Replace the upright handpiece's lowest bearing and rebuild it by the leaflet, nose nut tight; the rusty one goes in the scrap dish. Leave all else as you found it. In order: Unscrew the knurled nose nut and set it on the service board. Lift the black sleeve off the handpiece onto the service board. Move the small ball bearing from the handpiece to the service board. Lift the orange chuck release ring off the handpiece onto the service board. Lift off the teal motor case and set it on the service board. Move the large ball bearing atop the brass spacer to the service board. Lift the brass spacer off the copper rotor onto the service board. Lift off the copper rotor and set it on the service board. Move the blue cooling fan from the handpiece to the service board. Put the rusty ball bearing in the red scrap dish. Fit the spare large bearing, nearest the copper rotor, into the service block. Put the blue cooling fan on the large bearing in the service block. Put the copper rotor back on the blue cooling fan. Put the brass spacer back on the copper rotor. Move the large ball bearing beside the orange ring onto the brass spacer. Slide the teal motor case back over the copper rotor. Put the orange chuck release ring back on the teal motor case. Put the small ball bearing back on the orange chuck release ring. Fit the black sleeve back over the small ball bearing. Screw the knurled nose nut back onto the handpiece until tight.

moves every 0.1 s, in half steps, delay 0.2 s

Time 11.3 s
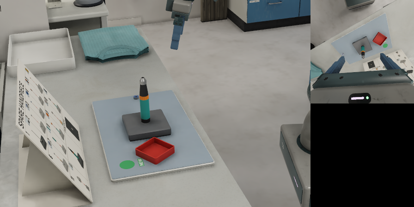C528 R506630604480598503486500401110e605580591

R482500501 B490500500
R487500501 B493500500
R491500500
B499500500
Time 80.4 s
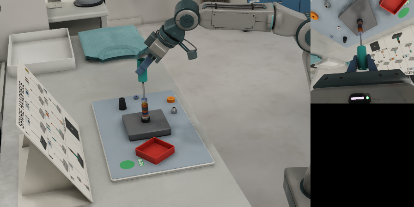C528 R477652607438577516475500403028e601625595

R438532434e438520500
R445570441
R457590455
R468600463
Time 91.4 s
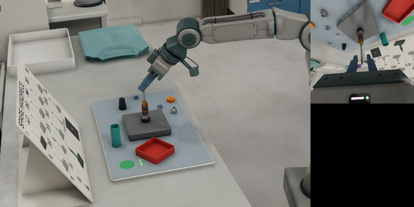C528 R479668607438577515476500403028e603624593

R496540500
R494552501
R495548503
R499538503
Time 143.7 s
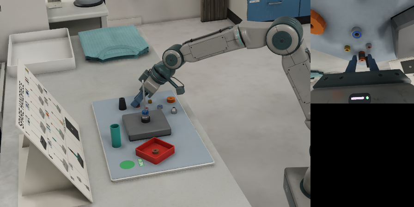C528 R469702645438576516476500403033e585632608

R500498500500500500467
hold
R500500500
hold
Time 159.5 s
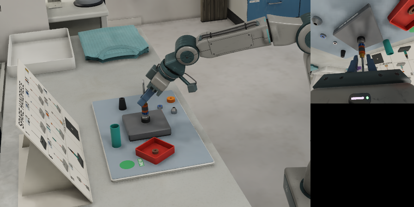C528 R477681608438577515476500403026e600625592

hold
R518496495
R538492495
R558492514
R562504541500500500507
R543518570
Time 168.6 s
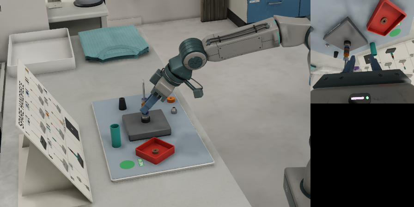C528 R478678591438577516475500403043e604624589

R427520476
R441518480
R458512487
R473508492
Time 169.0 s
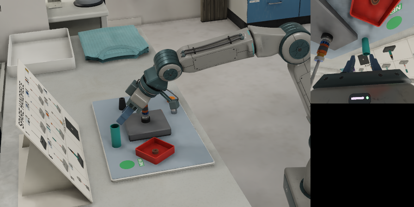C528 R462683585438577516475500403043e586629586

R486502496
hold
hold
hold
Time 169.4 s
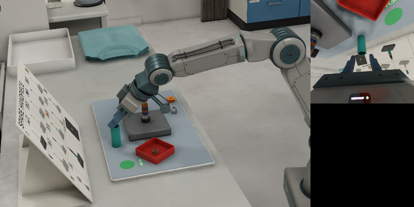C528 R457684583438577516475500403043e580632585

hold
R498520501
R497538502
R497550502
R497546502
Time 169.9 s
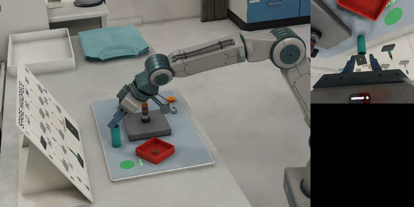C528 R457685583438576516475500403043e580632585

R498538501
R497528499
R502514499
R500506500
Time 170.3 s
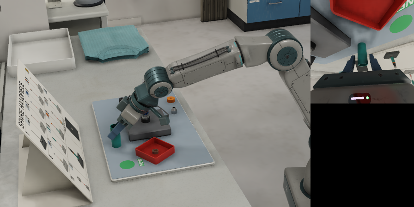C528 R456695584438577516475500403043e578633585

hold
hold
R500500500500500500460
R500500500500500500460
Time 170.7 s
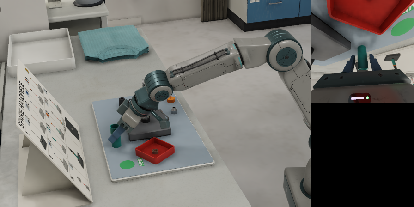C528 R456697584438577516476500403043e578634584

R500500500500500500460
R500500500500500500490
R500500500500500500490
R500500500500500500490
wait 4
R501476502
R504450503
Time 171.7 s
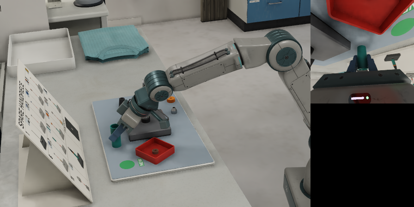C528 R456697584438577516476500403028e578634584

R510420510
R516402516
R522390527
R525390529
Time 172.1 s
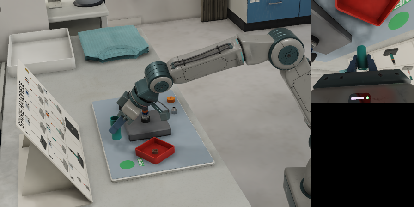C528 R457688584438577516476500403028e580633585

R527392533
R530394534
R537402541
R547414552
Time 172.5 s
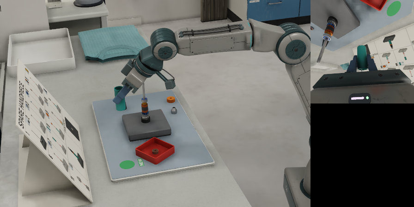C528 R462665590438577516476500403028e585630588

R556440563
R559470566
R546504550
R528524530
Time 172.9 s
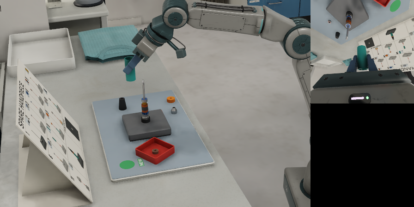C528 R472647602438576516476500403028e595626591

R511532512
R503524505
R500512500
hold
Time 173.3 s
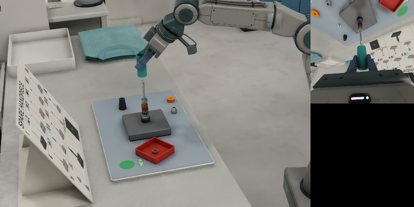C528 R478651608438577516475500403028e600625592

R500502500
hold
R500504500
R502520499
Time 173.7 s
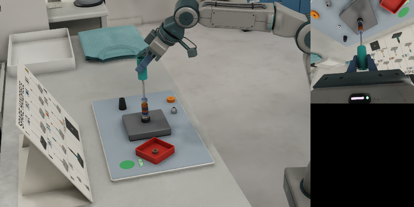C528 R478653608438577516475500403028e600625592

R502540499
R500560500
R500572500
R500578500
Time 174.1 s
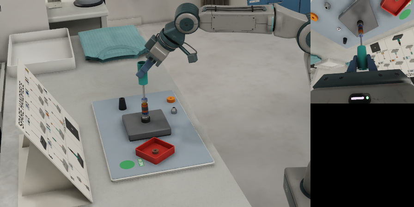C528 R478658608438577516475500403028e601625592

R502578499
R502574499
R502568499
R501550502
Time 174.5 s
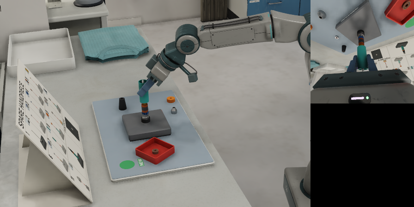C528 R478676608438577516475500403028e602625591

R501534502
R500516500
hold
hold
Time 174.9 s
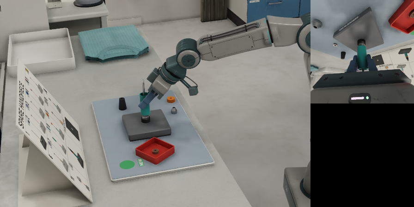C528 R478684608438577516475500403028e601625592

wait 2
R500502500
R500504500
R500508500
R500508500
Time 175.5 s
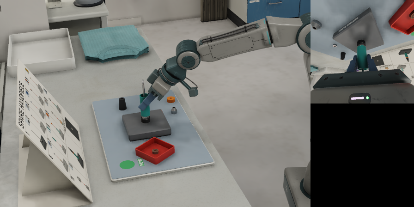C528 R478685608438577516475500403028e601625592

R500508500
R501506502
hold
hold
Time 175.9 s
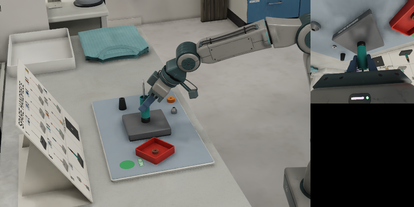C528 R478686608438577516476500403028e600625592

hold
R500504500
R500506500
R500506500
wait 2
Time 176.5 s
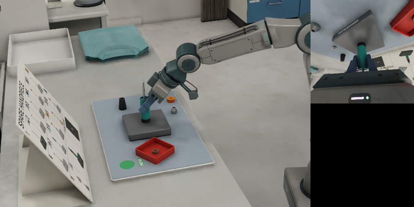C528 R478687608438576516476500403028e600625592

R500500500
hold
hold
hold
R500500500500500500513
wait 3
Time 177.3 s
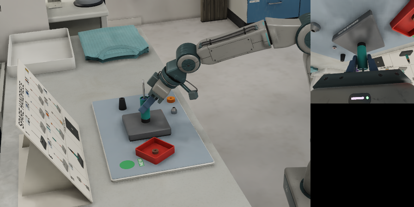C528 R478687608438577516475500403041e600625592

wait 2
R520496496
R542494493
R565486505
R572486526500500500503
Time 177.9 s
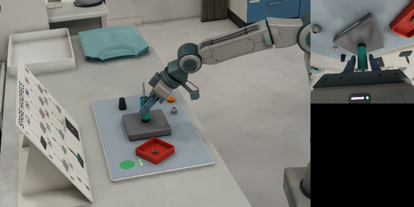C528 R482686607438576516476500403041e604624591

R560492563
R539502591
R523512608
R521516607
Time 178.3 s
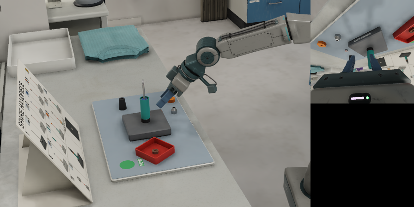C528 R493685616437576516476500403044e614623591

R518516607
R516516603
R515514590
R512512571500500500500
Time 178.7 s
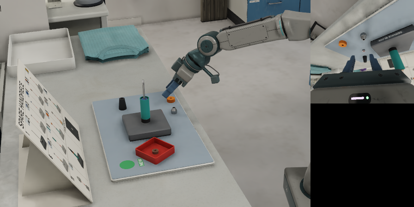C528 R497688638438576516476500403044e612623593

R509506550
R505504534
R503502517
R501502506
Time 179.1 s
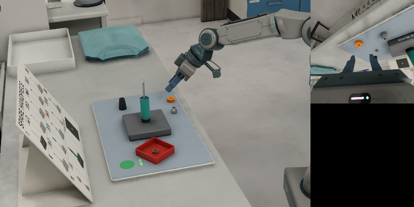C528 R499690652438577516476500403044e608624597

hold
hold
R496520500
R494540501
R494550501
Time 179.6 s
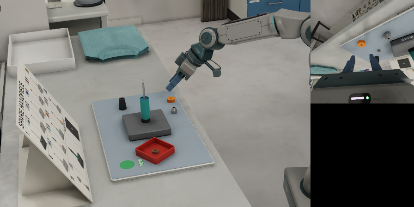C528 R499690653438577516476500403044e608624597

R496544500
R497538499
R498530501
R500514500
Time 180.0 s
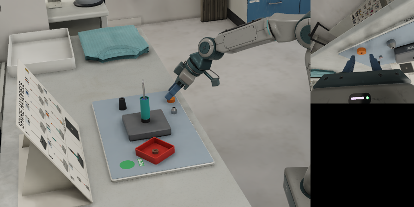C528 R498700653438577516476500403044e604624599

hold
R500500500
R500500500500500500460
R500500500500500500460
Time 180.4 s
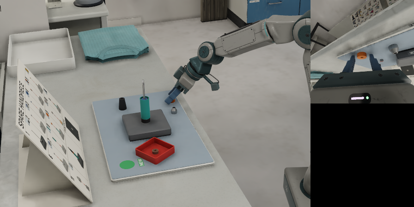C528 R498703653438577516476500403044e603625599

R500500500500500500471
R500500500
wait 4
R499478498
R498452497
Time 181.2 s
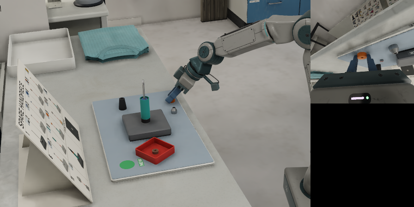C528 R498703653438577516476500403027e603625599

R495420487
R490402478
R483394466
R478398455
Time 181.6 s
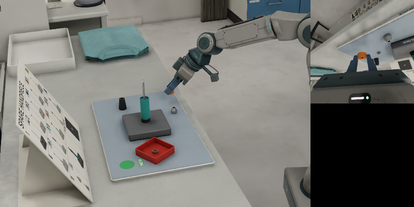C528 R497688650438577516476500403027e607624597

R473402444
R471406439
R468412433
R465424424
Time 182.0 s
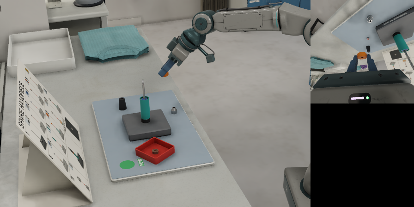C528 R493670641438577516475500403027e609623595

R460438412
R457454405
R455474406
R459490413
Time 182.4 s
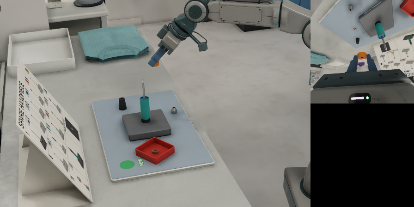C528 R484654622438577516475500403027e605624593

R469510435
R482528460
R493530483
R498524497
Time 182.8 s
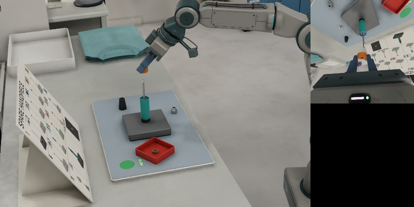C528 R478655608438577516475500403027e601625591

R500512500
hold
hold
hold
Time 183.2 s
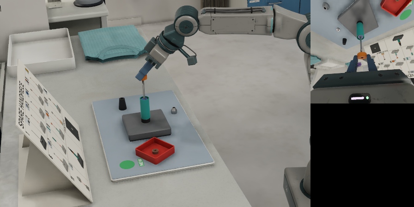C528 R477659608438576516475500403027e601625591

hold
R501502502
R499504503
R499506503
R500508500
R500508500
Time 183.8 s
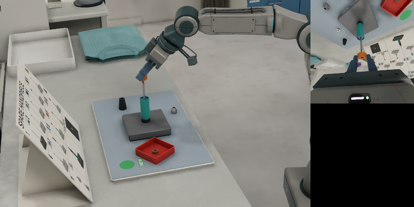C528 R477659608438577516475500403027e601625591

R500506500
R500508500
R500510500
hold
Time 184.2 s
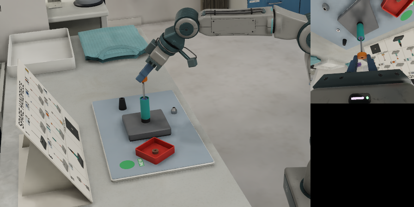C528 R477660608437576516475500403027e601625591

hold
hold
R501516502
R501534502
R499550503
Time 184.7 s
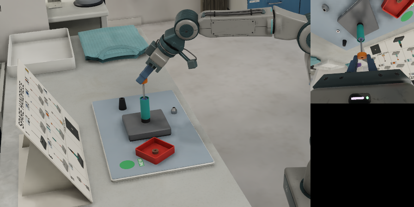C528 R477662608438577516475500403027e601625591

R500552500
R499546503
R499534503
R501524502
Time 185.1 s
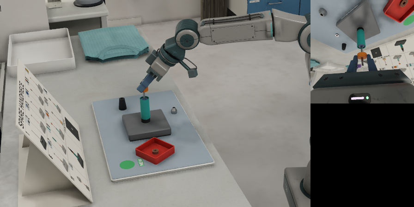C528 R478670608437577515476500403027e602625591

R500518500
hold
R498504501
hold
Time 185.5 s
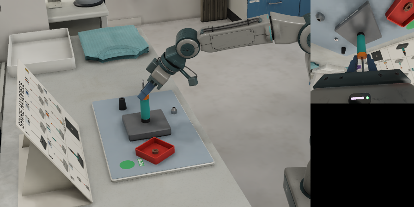C528 R478676608437576516476500403027e602625591

hold
R500500500
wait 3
R500500500500500500514
hold
hold
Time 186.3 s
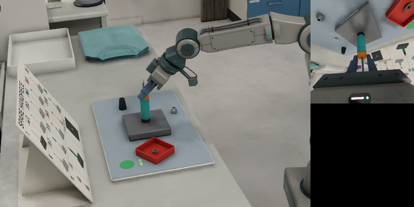C528 R478676608437576516475500403030e602625591

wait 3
R520496496
R544492494
R568486511
R569490537499500498488
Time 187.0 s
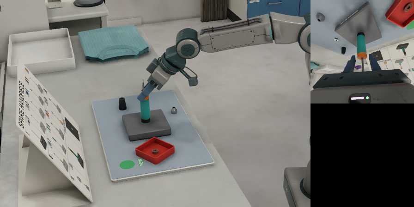C528 R480675607437576516475500403041e606624590

R537510571
R496534587
R462554592
R453558583
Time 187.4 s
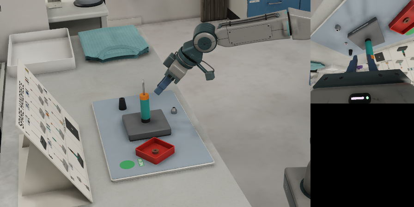C528 R491674614437576516476500403029e613623591

R453554572
R462546560
R473530542
R483520528
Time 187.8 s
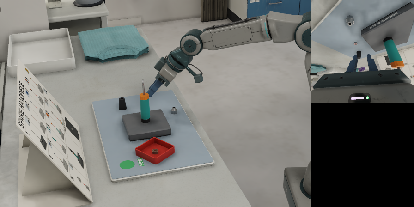C528 R482686632438577515476500403029e600625595

R491508512501500502500
hold
hold
hold
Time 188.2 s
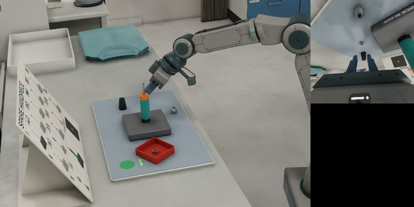C528 R478690638438577516476500403029e594627597

R497520499
R496538500
R494550501
R496546500
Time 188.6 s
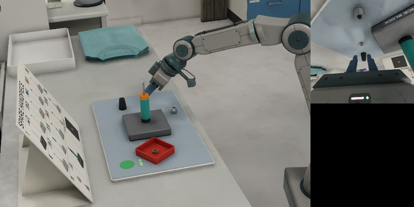C528 R477693638438577516475500403029e594627598

R497538499
R500526500
R501514502
R500506500
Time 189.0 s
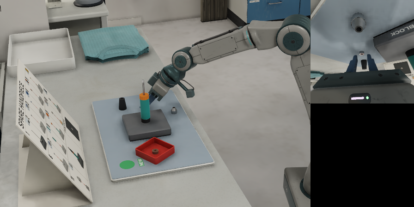C528 R476701638438577516475500403029e591628599

hold
R502500499500500500471
hold
hold
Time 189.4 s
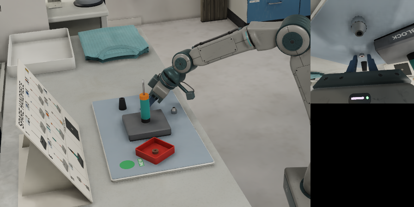C528 R477703638438577516475500403029e590628599

hold
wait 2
R499478498
R499452498
R500418491
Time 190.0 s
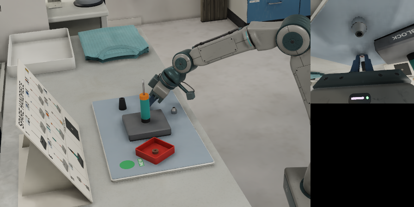C528 R477703638438577516475500403014e590628599

R500400484
R500390475
R500390468
R501392461
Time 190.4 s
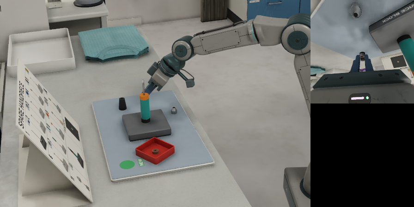C528 R477688636438577516475500403014e594627597

R500396454
R500404443
R501416431
R503440418
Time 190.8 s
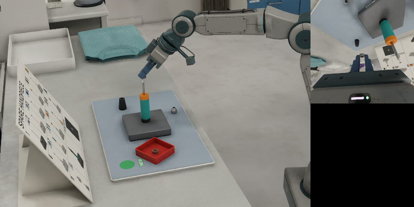C528 R477666629438576516475500403014e598626594

R502470417
R500504434
R501526461
R500532484
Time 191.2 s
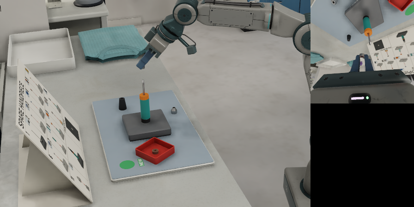C528 R478653613438576516475500403014e599625591

R502524495
R500512500
hold
hold
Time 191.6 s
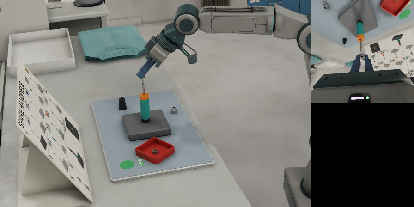C528 R478658607437576516475500403014e601625590

hold
R501502502
R501504502
R499506503
R499506503
R500508500
